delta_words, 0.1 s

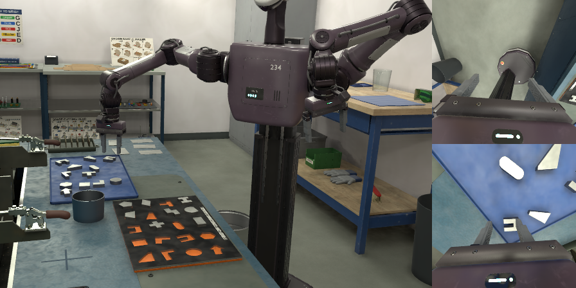R -400 562 1949, 1 100 0, -98 1 19, 52. L 349 340 1468, 17 96 21, -91 23 -34, 110. Base. Camera 621, 1 26 97, 100 -4 0

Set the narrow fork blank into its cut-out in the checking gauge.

R left 13 down 12 away 24 cw 1 L right 0 B500500500
